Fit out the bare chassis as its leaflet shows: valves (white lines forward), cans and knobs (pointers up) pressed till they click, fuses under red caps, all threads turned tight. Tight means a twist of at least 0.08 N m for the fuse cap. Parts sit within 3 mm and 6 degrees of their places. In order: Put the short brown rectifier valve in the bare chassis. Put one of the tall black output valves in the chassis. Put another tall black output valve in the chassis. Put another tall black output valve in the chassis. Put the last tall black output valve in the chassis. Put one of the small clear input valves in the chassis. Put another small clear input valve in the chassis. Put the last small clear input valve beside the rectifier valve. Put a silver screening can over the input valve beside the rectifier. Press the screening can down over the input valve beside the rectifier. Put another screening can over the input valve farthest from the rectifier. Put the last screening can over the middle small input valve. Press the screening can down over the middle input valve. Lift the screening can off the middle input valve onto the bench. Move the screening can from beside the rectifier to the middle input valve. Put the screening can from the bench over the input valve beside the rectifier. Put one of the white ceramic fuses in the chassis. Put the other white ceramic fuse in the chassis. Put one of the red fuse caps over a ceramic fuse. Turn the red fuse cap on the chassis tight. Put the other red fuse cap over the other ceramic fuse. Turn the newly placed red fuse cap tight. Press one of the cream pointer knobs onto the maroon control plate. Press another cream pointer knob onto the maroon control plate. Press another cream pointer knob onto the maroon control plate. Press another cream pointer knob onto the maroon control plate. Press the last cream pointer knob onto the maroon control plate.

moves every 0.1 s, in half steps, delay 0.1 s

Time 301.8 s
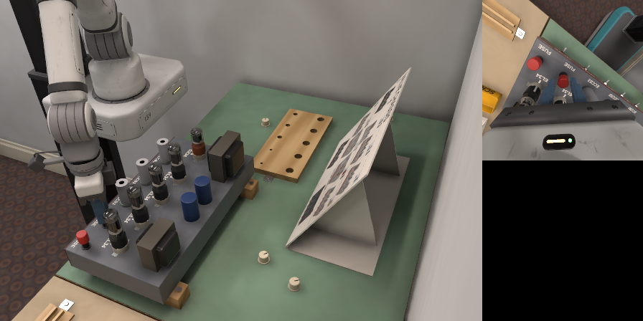C539 R419667421499600500456500590030e411541483

R500500500500388500500
R500500500500388500500
R500498500500386500500
R500498500500386500500
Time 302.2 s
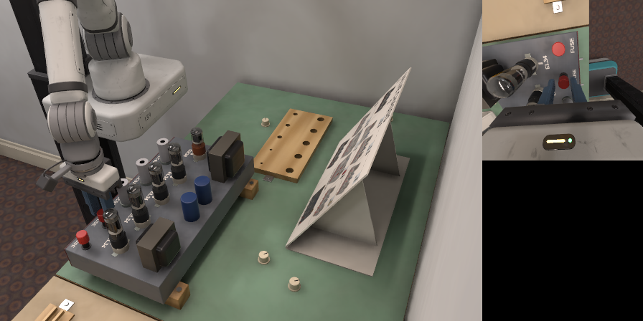C539 R419667421500600500404500529030e411541483

R500500500500388500500
R500500500500388500500
R500500500500388500500
R500500500500386500500
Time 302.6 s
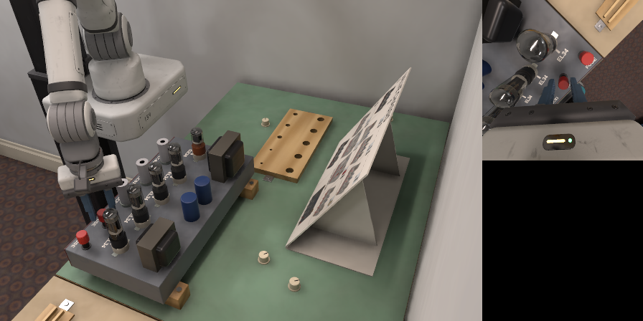C539 R419667421500600500413500450030e411541483

R500500500500386500500
R500500500500388500500
R498500501500388500500
R498500501498386501500
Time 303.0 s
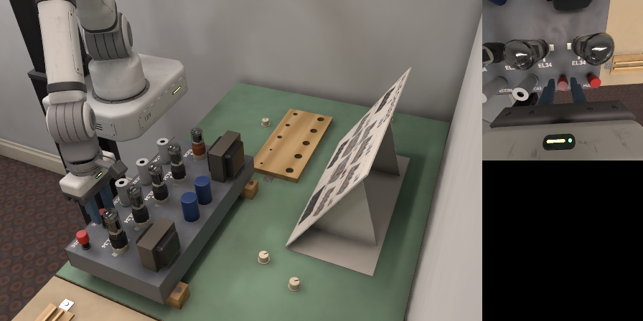C539 R419667421501600500477500403030e411541483

R500500500498386501500
R500498500500388500500
R500498500500404500500
R500500500500432500500
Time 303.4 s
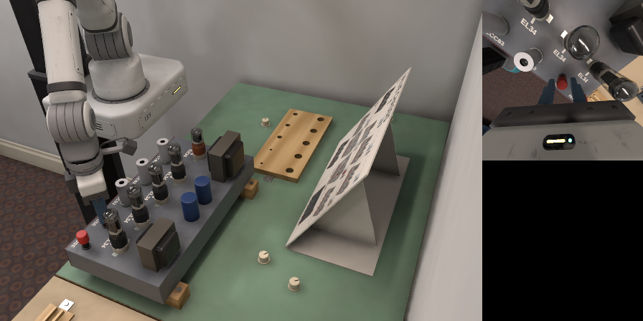C539 R419667421501600500555500416030e411541483

R500500500500460500500
R500500500
hold
hold
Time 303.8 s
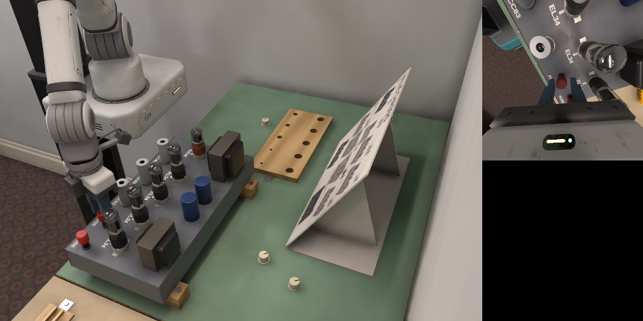C539 R419667421501600500574500433030e411541483

R500500500500500500484
hold
hold
hold
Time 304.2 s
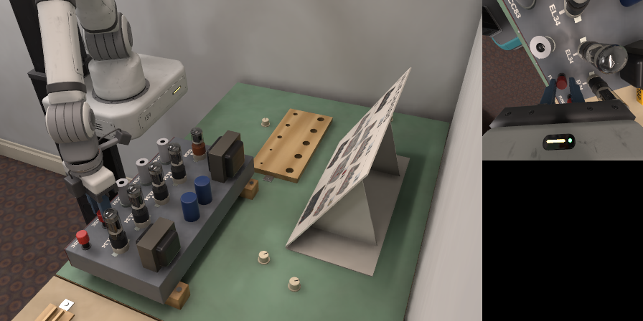C539 R419667421501600500574500433021e411541483

hold
hold
R503500498500508500500
R503500498500524500500
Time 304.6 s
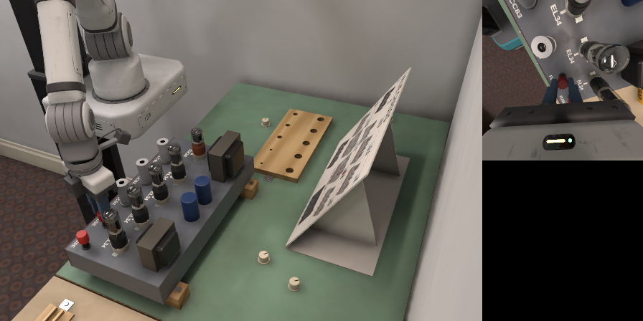C539 R419667421500600501573500431020e411541483

R503500498500552500500
R503500498499584498500
R503500498500606500500
R503500498500614500500
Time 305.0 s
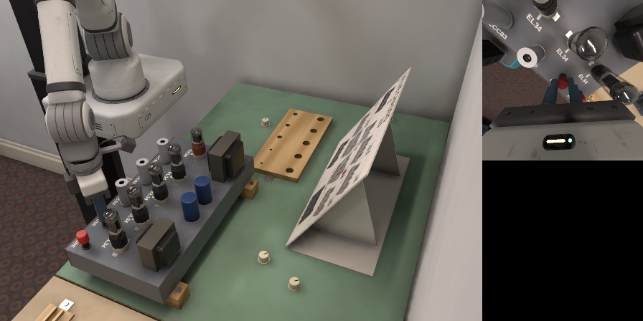C539 R419667421500600500528500404020e411541483

R503500498500614500500
R503498498500614500500
R503498498500614500500
R502498499499616498500
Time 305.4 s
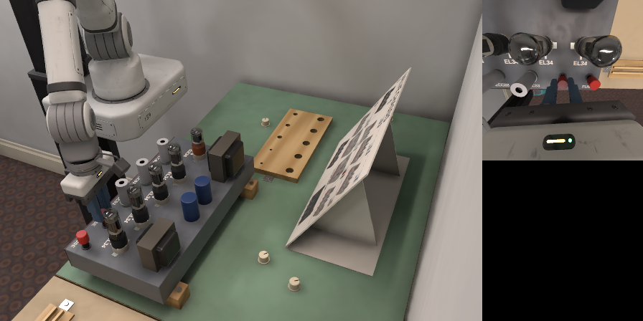C539 R419667421500600500449500414020e411541483

R502498499499616498500
R502498499500616500500
R504498500500614500500
R504498500499614498500
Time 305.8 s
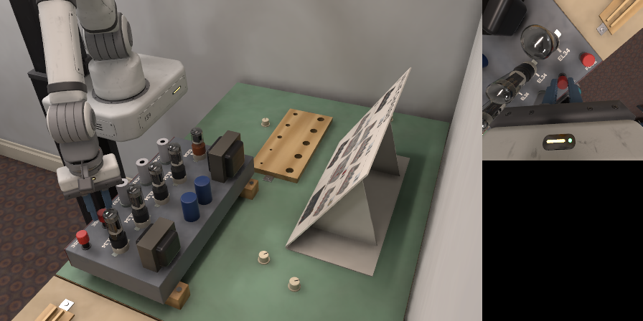C539 R419667421499600500402499480020e411541483

R504498500499614498500
R504498500499614498500
R504498500499612498500
R504498500499612498500
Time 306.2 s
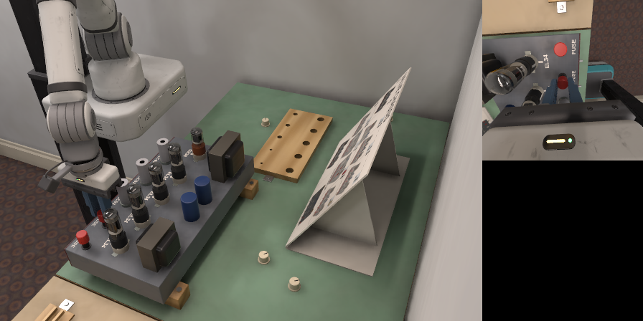C539 R419667421499600500418499558020e411541483

R504498500499614498500
R504498500499614498500
R504498500499614498500
R504498500499614498500
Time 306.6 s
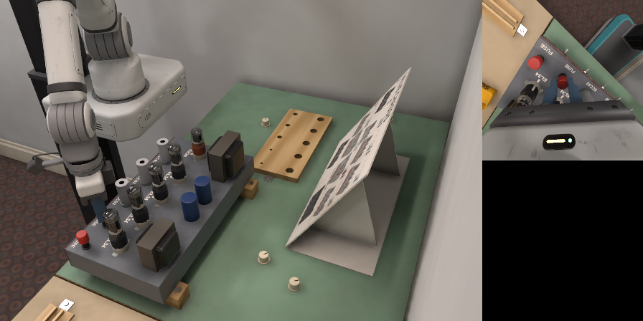C539 R419667421499600501486499599020e411541483

R504498500499614498500
R506498499499614498500
R506498499499614498500
R506498499499614498500
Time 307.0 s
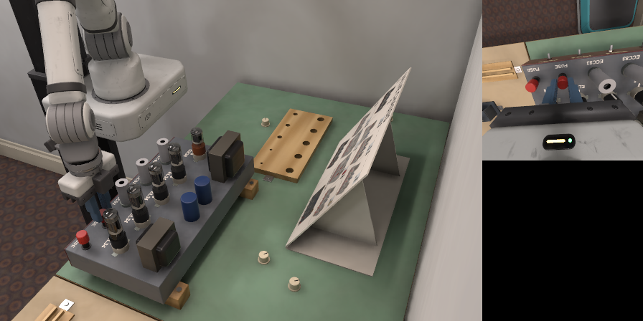C539 R419667421500600501563499577020e411541483

R505498497499598498500
R505498497500570500500
R505500497500540500500
hold
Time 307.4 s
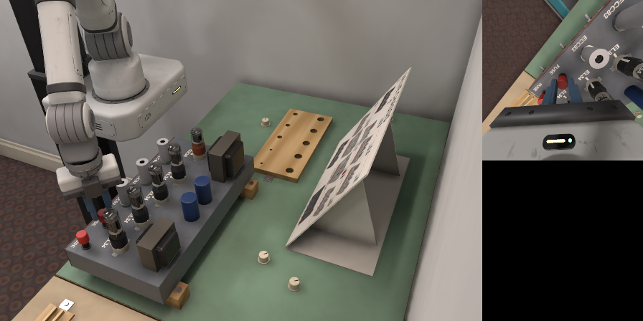C539 R419668421500600501594500535020e411541483

R503500498497504499500
hold
hold
R503500498500500500510
hold
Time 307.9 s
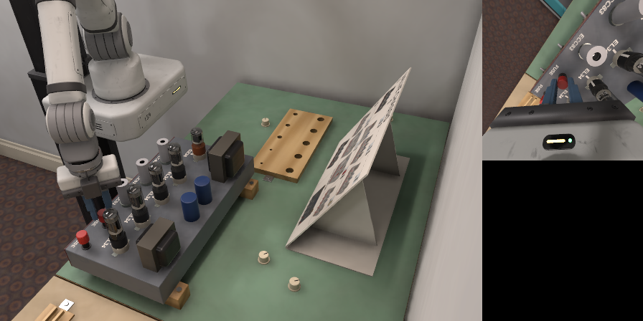C539 R419668421500600501595500533020e411541483

hold
hold
R500498500499490498500
R500500500499476498500
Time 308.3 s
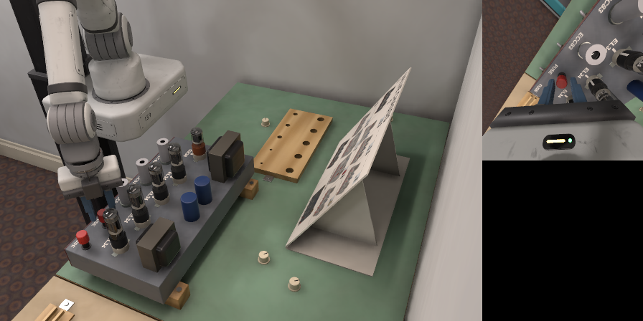C539 R419668421500600501594500533030e411541483

R500500500500450500500
R500500500500416500500
R500500500500394500500
R500500500500388500500
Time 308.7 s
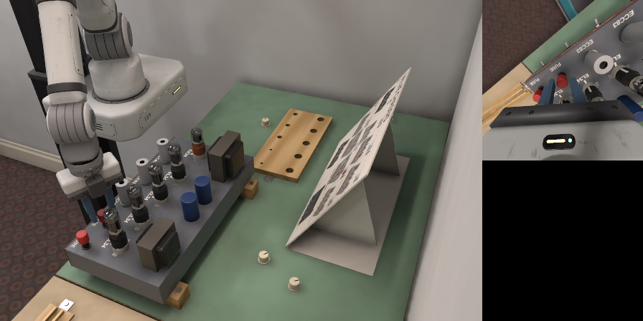C539 R419668421500600500570499571030e411541483

R500500500500386500500
R500500500500386500500
R500500500500386500500
R500498500500388500500
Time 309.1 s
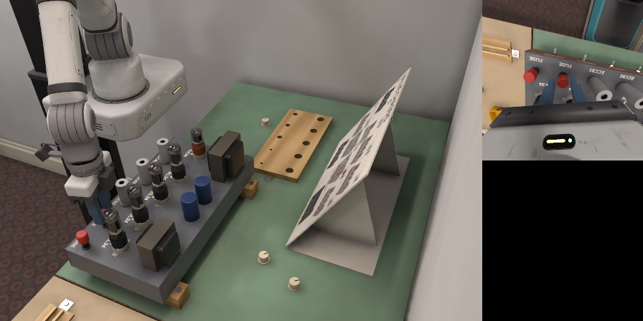C539 R419668421500600500495500600030e411541483

R500498500500388500500
R500500500500386500500
R500500500500386500500
R500500500500386500500
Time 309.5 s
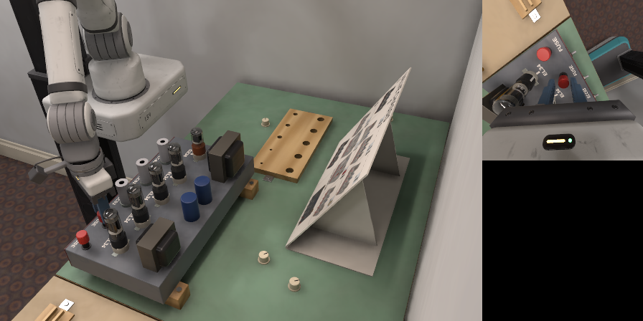C539 R419668421500600500424500565030e411541483

R500500500500386500500
R500500500500386500500
R500500500500386500500
R500500500500388500500
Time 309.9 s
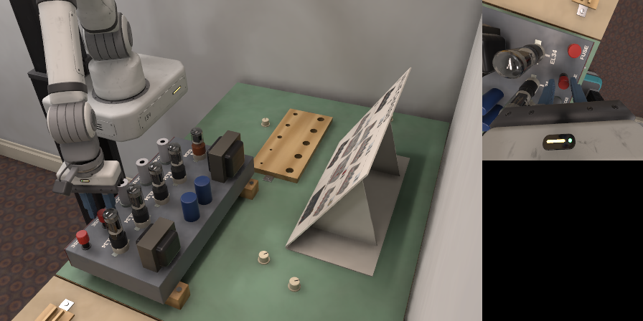C539 R419668421500600500401500488030e411541483

R500500500500388500500
R500500500500386500500
R500498500500386500500
R500498500500386500500
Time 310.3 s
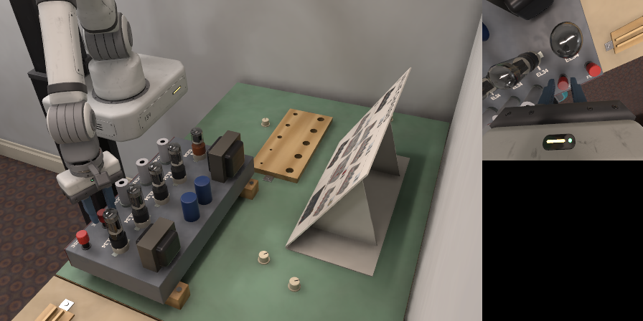C539 R419668421500600500441500419030e411541483

R500500500500386500500
R498500501500386500500
R498500501500386500500
R500500500500388500500
